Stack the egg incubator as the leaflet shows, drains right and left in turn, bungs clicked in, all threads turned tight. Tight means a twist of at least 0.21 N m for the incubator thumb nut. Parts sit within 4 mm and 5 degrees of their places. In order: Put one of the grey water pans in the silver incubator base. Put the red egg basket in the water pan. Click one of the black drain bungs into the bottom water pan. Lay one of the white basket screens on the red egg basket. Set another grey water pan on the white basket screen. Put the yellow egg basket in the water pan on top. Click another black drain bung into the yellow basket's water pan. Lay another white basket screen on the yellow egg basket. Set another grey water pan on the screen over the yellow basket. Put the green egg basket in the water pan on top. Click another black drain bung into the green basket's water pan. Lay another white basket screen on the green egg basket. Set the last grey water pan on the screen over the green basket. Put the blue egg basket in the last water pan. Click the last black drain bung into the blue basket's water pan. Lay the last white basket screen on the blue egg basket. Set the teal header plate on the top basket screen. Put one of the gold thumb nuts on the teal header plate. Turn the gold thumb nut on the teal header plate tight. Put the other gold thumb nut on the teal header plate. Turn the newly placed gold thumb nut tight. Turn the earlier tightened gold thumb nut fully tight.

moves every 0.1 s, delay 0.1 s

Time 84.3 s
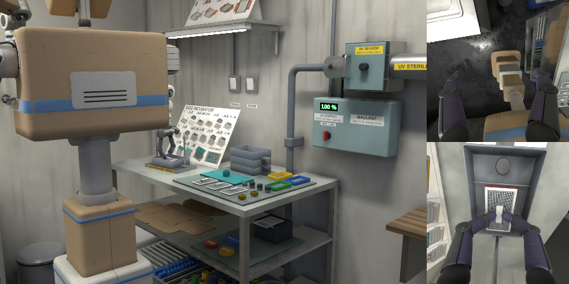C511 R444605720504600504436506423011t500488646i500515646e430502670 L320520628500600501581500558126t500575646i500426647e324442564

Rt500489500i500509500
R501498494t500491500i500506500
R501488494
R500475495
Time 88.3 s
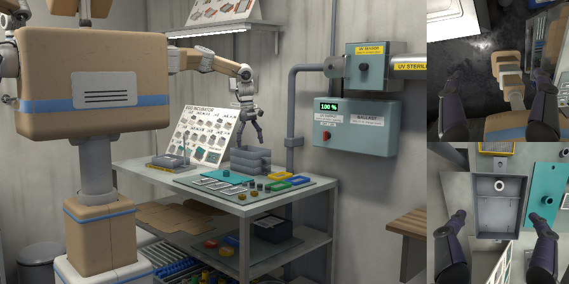C511 R540585690509599489424500435122t500430646i500569647e491494672 L320520628500600501581500558126t500575646i500426647e324442564

R499510497
R499513497t500501500
R499516497t500501500
R499516497
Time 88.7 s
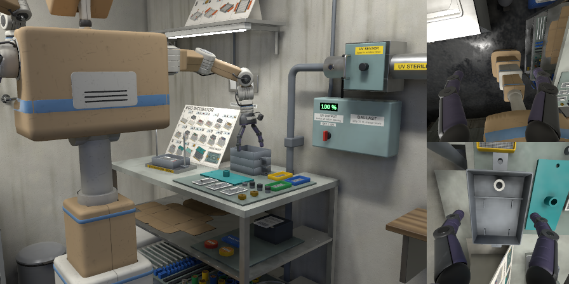C511 R540591689509599489424500435123t500430646i500570647e492497672 L320520628500600501581500558126t500575646i500426647e324442564

R500510497
R499503497
hold
hold
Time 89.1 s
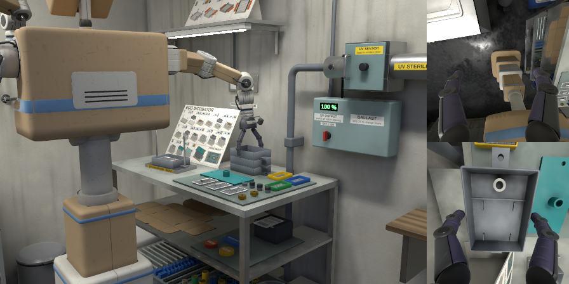C511 R540593689509599489424500435123t500430646i500570647e492499672 L320520628500600501581500558126t500575646i500426647e324442564

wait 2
Rt500506500i500495500
hold
Ri500495500
Rt500503500i500496500
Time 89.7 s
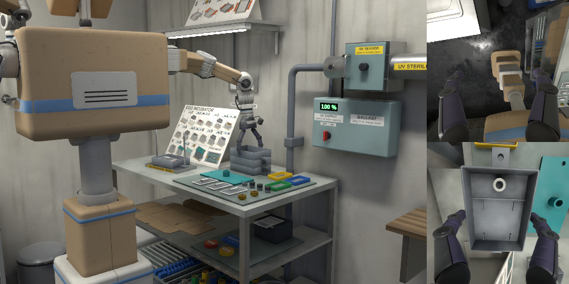C511 R540593689509599489424500435112t500436646i500564647e492499672 L320520628500600501581500558126t500575646i500426647e324442564

Ri500496500
Rt500502500i500496500
Rt500503500i500496500
Rt500504501i500493501
Rt500517503i500473502
Rt500530501i500454497
R498494497500499500500t500535500i500448494
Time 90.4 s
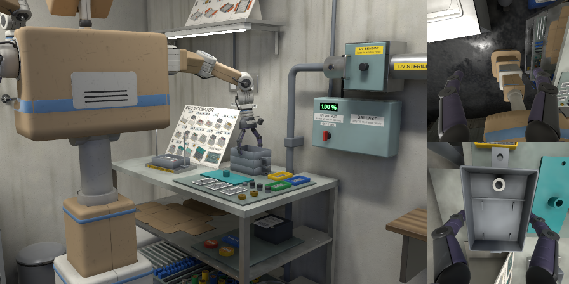C511 R540593689509599489424500435105t500438646i500560647e492498672 L320520628500600501581500558126t500575646i500426647e324442564

R496484498500497500500t500536499i500448493
R489476498500490500500
R480472499500480500500
R472474500500472501500
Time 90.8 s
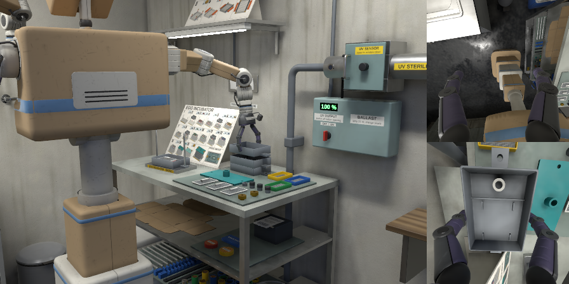C511 R537586690511599491431501428103t500439647i500559647e484494675 L321519628500600501581500558126t500575646i500426647e324442564

R468478501499467501500
R467482501499466500500e453490507
R467483501500466500500e454489504
R467482501500466501500e457486501
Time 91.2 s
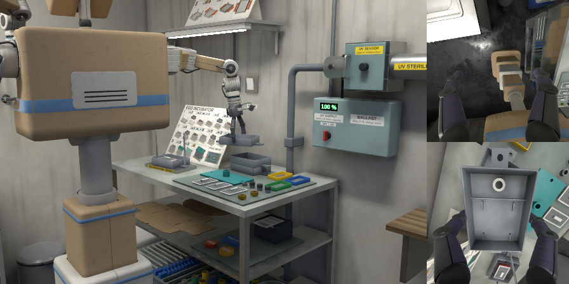C511 R524578692514599496470500405103t500439647i500559647e467490678 L320519628500600501581500558126t500575646i500426647e323441564

R468483500499466500500e460488498
R467484501499465500500e462484495
R468485501499466500500e464486494
R467486501499466501500e465490493
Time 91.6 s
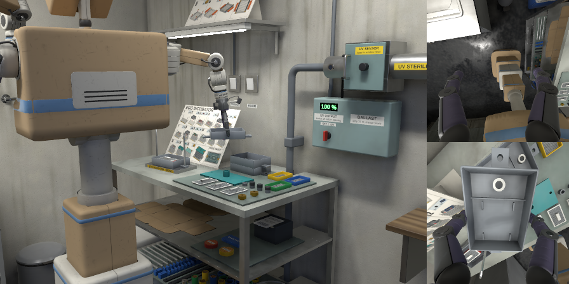C511 R511571693515599503520500402103t500439647i500559647e452484676 L320520628500600501581500558126t500575646i500426647e324442564

R467488501500466501500e468490492
R467489501500466501500e469488490
R467489501500466500500e469490489
R466491501499466500500e471490488
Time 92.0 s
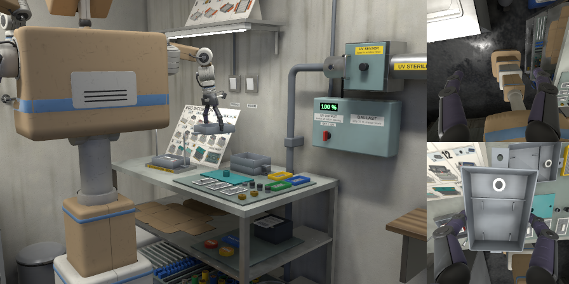C511 R496566695511599509564500423103t500439647i500559647e441478673 L320520628500600501581500558126t500575646i500426647e324442564

R465492502499466500500e474489487
R466492502500466501500e476493488
R467493503500466501500e476499489
R467494505500466501500e480496489
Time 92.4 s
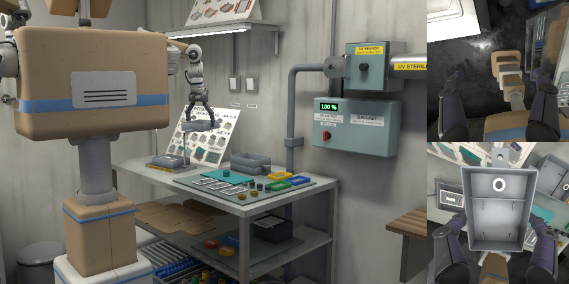C511 R482563697506599513592500462103t500439647i500559647e433474668 L320520628500600501581500558126t500575646i500426647e324442564

R467495507500465500500e485492489
R468495509500465500500
R470495510500466500500
R471497513500466501500e496499497
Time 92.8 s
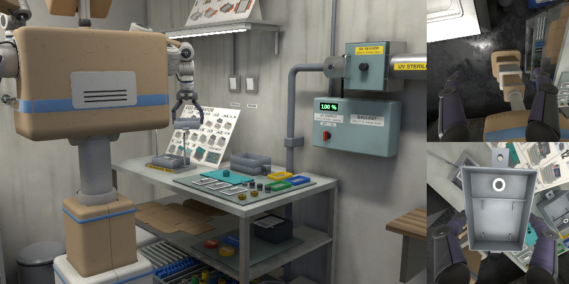C511 R468561702499599514599499511103t500439647i500559647e428471664 L320520628500600501581500558126t500575646i500426647e324442564

R472498517500466501500e502500501
R473498520500466501500e503505504
R475501519500468500500e503511507
R479506515500473500500
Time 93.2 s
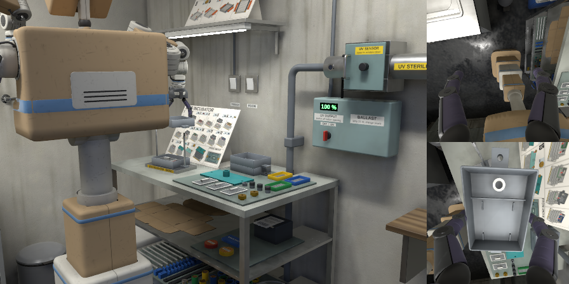C511 R456560710492599511583500556103t500439647i500559647e428470664 L320519628500600501581500558126t500575646i500426647e324442564

R484512511500479500500
R491513505500488501500
R497507500501495501500
hold
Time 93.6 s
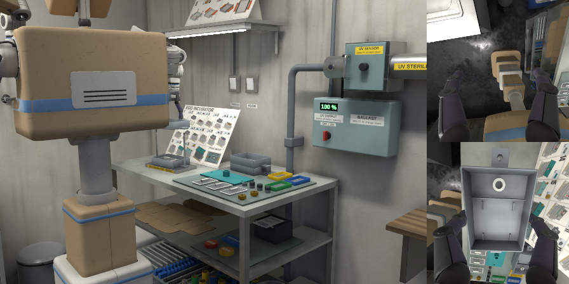C511 R449565715489599508565501576103t500439647i500559647e429474666 L320520628500600501581500558126t500575646i500426647e324442564

hold
hold
hold
R500502497
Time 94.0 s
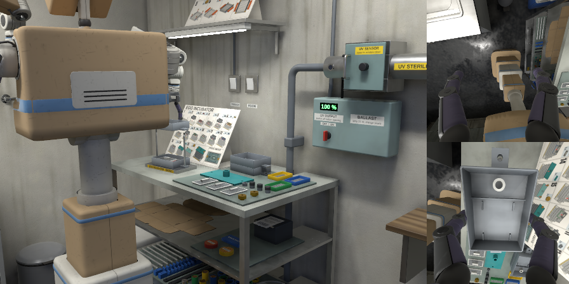C511 R449565715489599509565500576103t500439647i500559647e429474666 L320520628500600501581500558126t500575646i500426647e324442564

R500504498
R500505498
R501506497
R501507496
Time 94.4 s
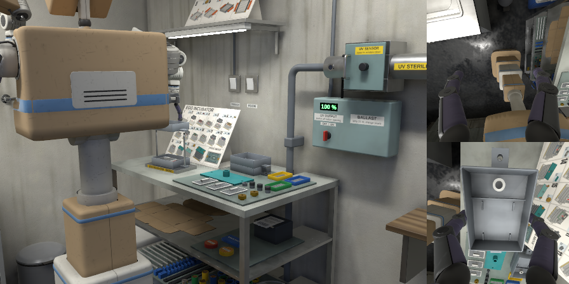C511 R449567716489599509565500576103t500439647i500559647e429476667 L320520628500600501581500558126t500575646i500426647e324442564

R501507496
R501506496
R501505496
R501503496
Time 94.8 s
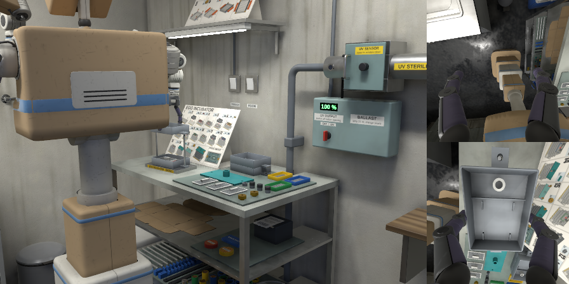C511 R449570716489599509565500576103t500439647i500559647e429478667 L320520628500600501581500558126t500575646i500426647e324442564

hold
hold
hold
hold
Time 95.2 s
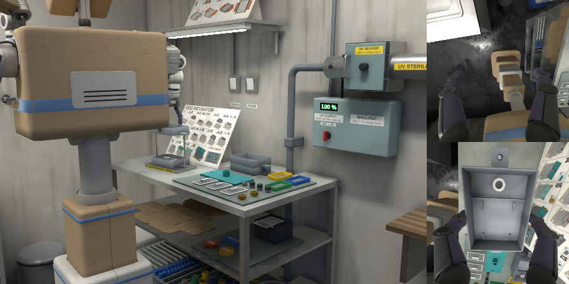C511 R449570716489599509565500576103t500439647i500559647e429478667 L320520628500600501581500558126t500575646i500426647e324442564

hold
hold
R502499496
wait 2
R501499496
R501500496
R500501496500499500500
R500503496
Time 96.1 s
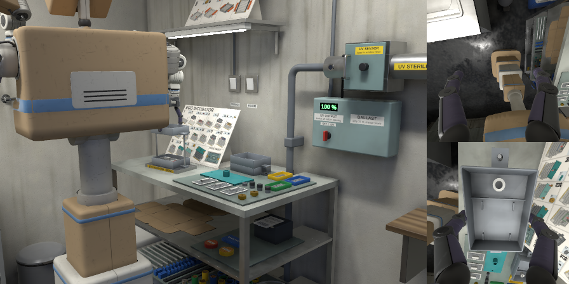C511 R449571715489599509565500576103t500439647i500559647e429478667 L320520628500600501581500558126t500575646i500426647e324442564

R500504496
R500505496
R500504496
R501504496
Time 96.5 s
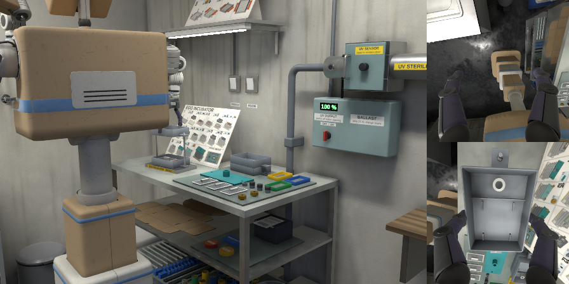C511 R449573715489599509565500576103t500439647i500559647e429479668 L320520628500600501581500558126t500575646i500426647e324442564

hold
hold
hold
R500509497500500501500
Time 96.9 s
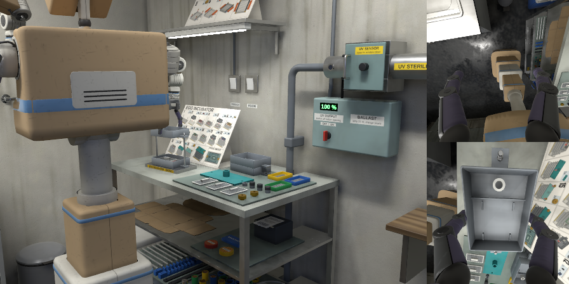C511 R449573715489599509565500576103t500439647i500559647e429480668 L320520628500600501581500558126t500575646i500426647e324442564

R500519497
R501526496
R501527496501500500500
R501529496
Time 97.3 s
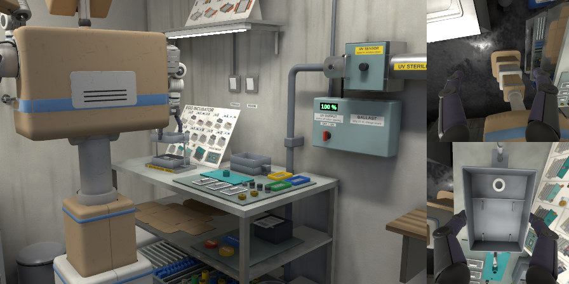C511 R449583716488599509565501576103t500439647i500559647e430487670 L320520628500600501581500558126t500575646i500426647e324442564

R501530496
R501529496e509523506
R501526496
R500521496
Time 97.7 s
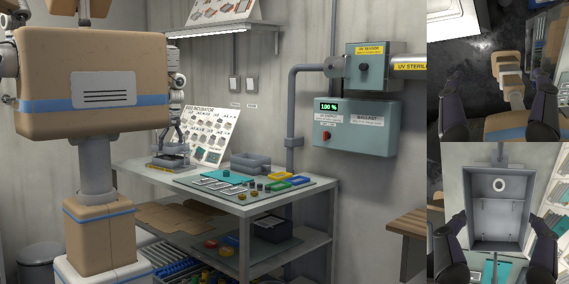C511 R449594716488599510565500576103t500439647i500559647e431493671 L320520628500600501581500558126t500575646i500426647e324442564

R500515496
R500508496
hold
Ri500447492
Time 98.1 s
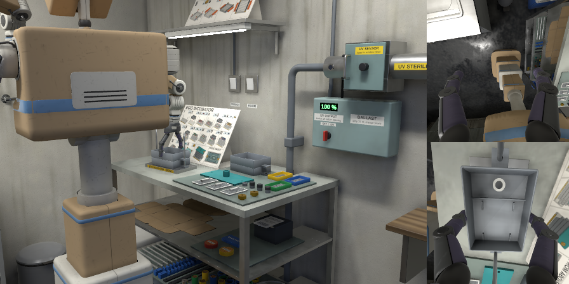C511 R449600716488599510565500576103t500439647i500559647e432498671 L320520628500600501581500558126t500575646i500426647e324442564

hold
R501500496t500526500i500459497
Rt500509501i500486501
Rt500499500i500501500
Rt500497500i500503500
Rt500495500i500505500
Rt500493500i500507500
R500500496t500495500i500505500
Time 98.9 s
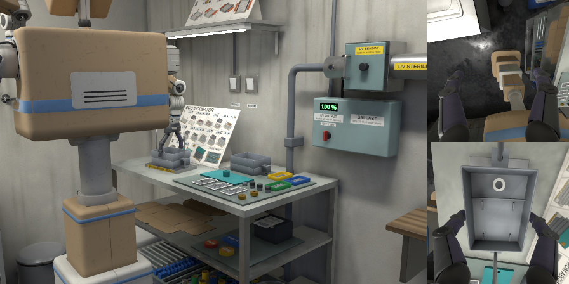C511 R449600716488599510565500576113t500434646i500564647e432498671 L320520628500600501581500558126t500575646i500426647e324442564

Rt500498500
Rt500501500
hold
R500497496
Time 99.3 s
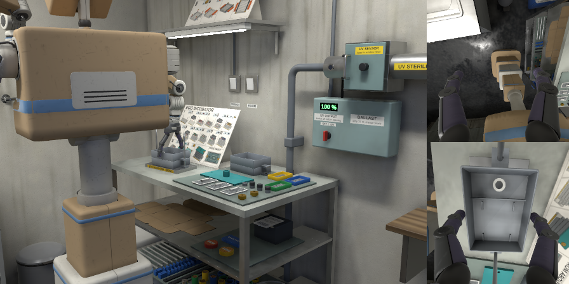C511 R449600715488599510565500576120t500432646i500568647e432498671 L320520628500600501581500558126t500575646i500426647e324442564

R500488496
R500476497
R501461497
R501451496
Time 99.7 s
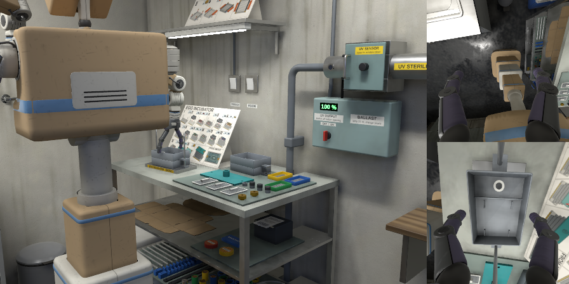C511 R449590716488599510565500576120t500432646i500568647e430491670 L320520628500600501581500558126t500575646i500426647e324442564

R501446495
R504446493499501500500e503467495
R515458484499507500500
R528473474499514500500
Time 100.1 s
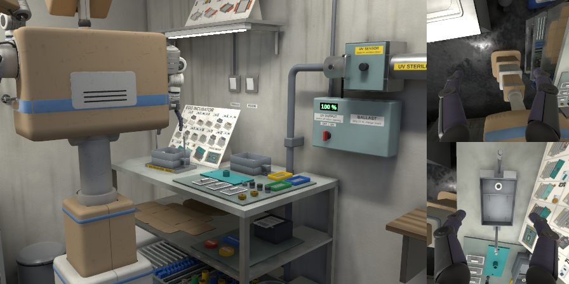C511 R451570713489599511568500573120t500432646i500568647e429477667 L320520628500600501581500558126t500575646i500426647e324442564

R536487468499518500500
R540497466500519500500
R542503467500519500500
R543506469500520500500
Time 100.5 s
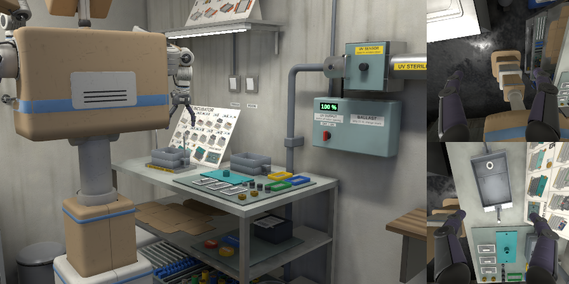C511 R467567701491599514585500553120t500432646i500568647e433474668 L320520628500600501581500558126t500575646i500426647e324442564

R543507472499519500500e520505510
R544509474499519500500
R545510476500519500500
R546511476500520500500
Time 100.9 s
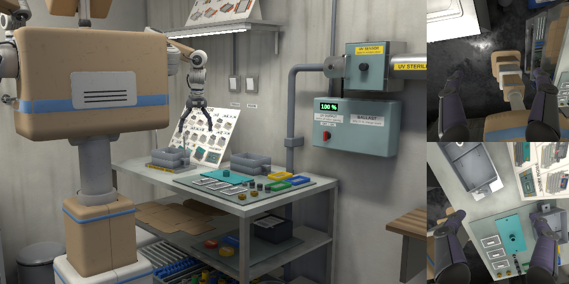C511 R485571691495599516596501527120t500432646i500568647e446475673 L320520628500600501581500558126t500575646i500426647e324442564

R545510477500519499500
R546510476500520499500
R544510477500519500500
R544511478500519500500
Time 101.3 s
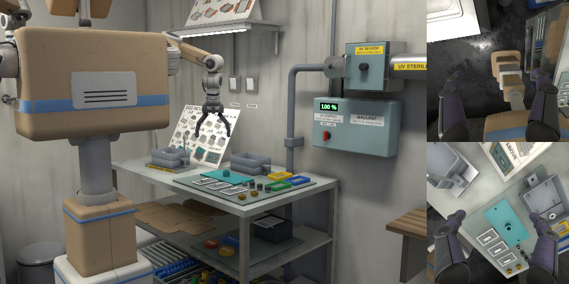C511 R503575683499599516600501499120t500432646i500568647e462479676 L320520628500600501581500558126t500575646i500426647e324442564

R546511477500520499500
R545511478501519499500
R544511478501519499500
R545511477500519499500
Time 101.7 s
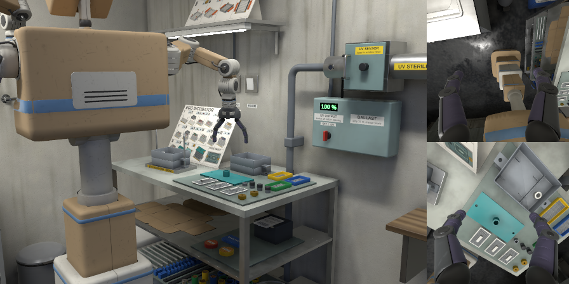C511 R522580675505599516596500471120t500432646i500568647e480484675 L320520628500600501581500558126t500575646i500426647e324442564

R544510478500519500500e524506494
R544510478500519500500
R545511477501520499500
R545511478501520499500
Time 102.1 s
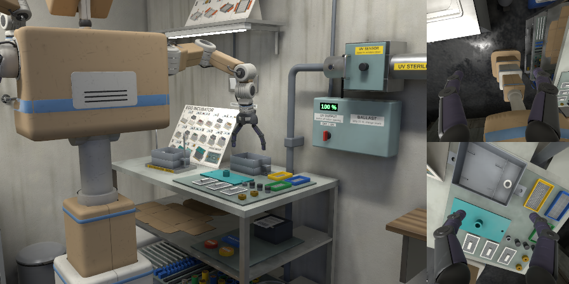C511 R541585666509599514584501446120t500432646i500568647e496488669 L320520628500600501581500558126t500575646i500426647e324442564

R543511479500519499500
R541512480500518499500
R533515484500514499500
R523517489501509499500
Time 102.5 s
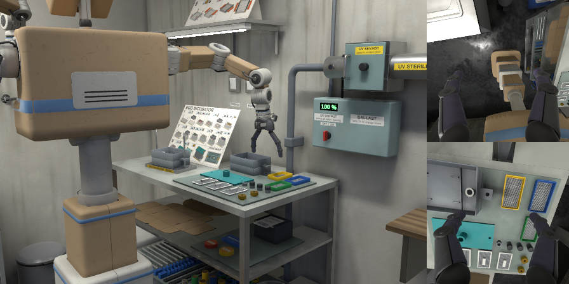C511 R557591659512599512568500427120t500432646i500568647e509493661 L320520628500600501581500558126t500575646i500426647e324442564

R512512494501505499500
hold
hold
hold
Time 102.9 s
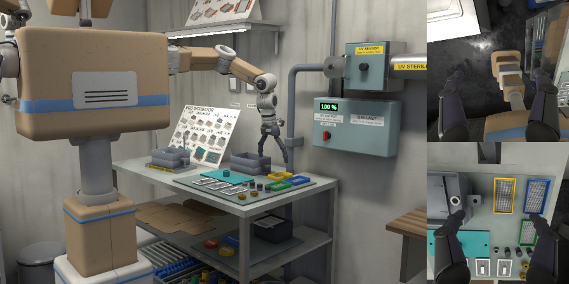C511 R560594657513598512565500424120t500432646i500568647e512494659 L320520628500600501581500558126t500575646i500426647e324442564

hold
hold
hold
R501500499
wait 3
Rt500509501i500490500
Rt500525505
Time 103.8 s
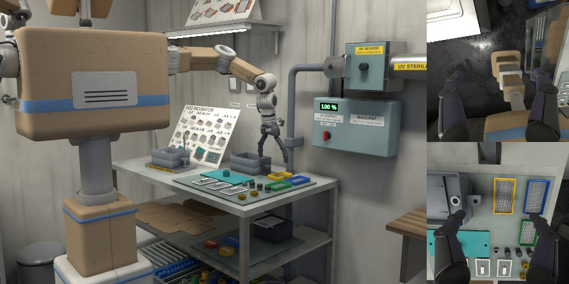C511 R561594658513598512565500424119t500432646i500568647e512494659 L320520628500600501581500558126t500575646i500426647e324442564

Rt500527505i500491500
Rt500523502
Rt500513500
Rt500508499
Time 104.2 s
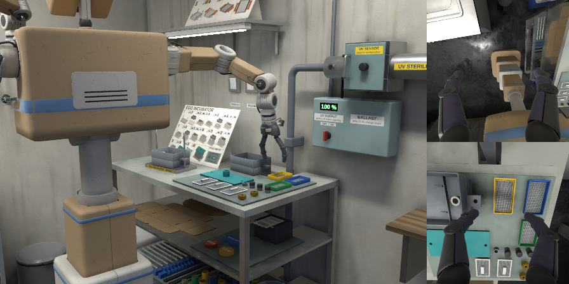C511 R561594658513598512565500424081t500461651i500558647e512494659 L320520628500600501581500558126t500575646i500426647e324442564

Rt500507498
Rt500508497
Rt500507496
hold
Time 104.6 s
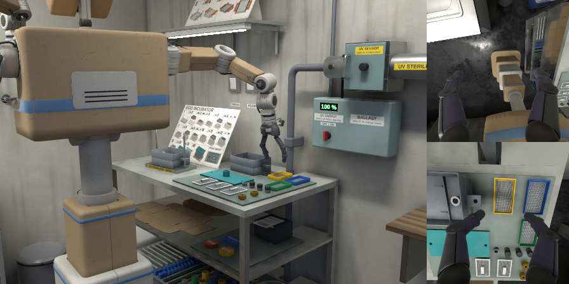C511 R561594658513598512565500424071t500470648i500558647e512494659 L320520628500600501581500558126t500575646i500426647e324442564

hold
hold
R500511498
R499522498
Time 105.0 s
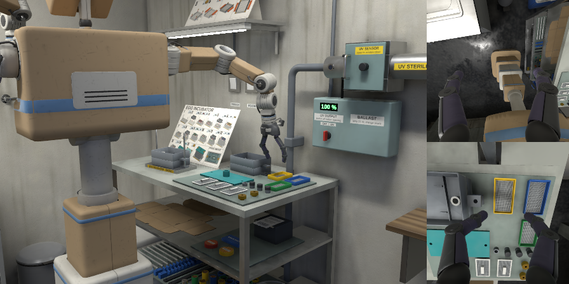C511 R560595657513598512565500424068t500473646i500558647e512495658 L320520628500600501581500558126t500575646i500426647e324442564

R499530497499500500500
R499532497
R499530498
R500523498
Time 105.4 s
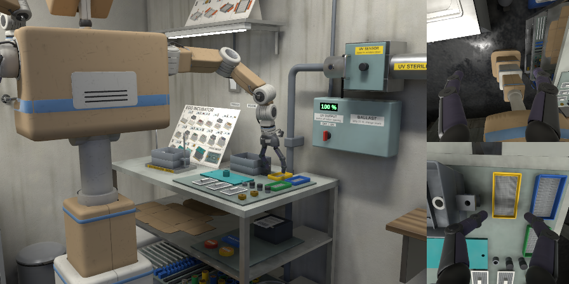C511 R560608657513599511565500424068t500473646i500558647e517499654 L320520628500600501581500558126t500575646i500426647e324442564

R500513498
hold
hold
hold
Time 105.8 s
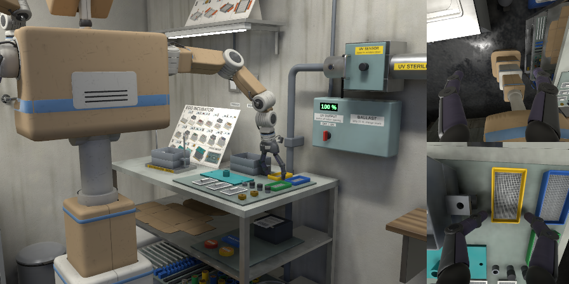C511 R560611657513599511565499424068t500473646i500558647e518500652 L320520628500600501581500558126t500575646i500426647e324442564

Rt500505501i500488501
hold
Rt500506500i500489500
Rt500507499i500492499
Rt500508499i500493499
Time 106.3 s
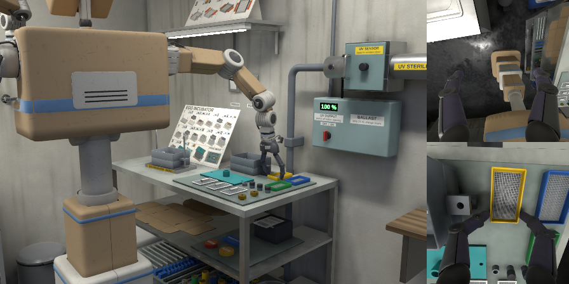C511 R560611657513599511565499424054t500478647i500548647e518500652 L320520628500600501581500558126t500575646i500426647e324442564

Ri500491499
Rt500508499i500488499
Rt500509498i500485500
Rt500511497
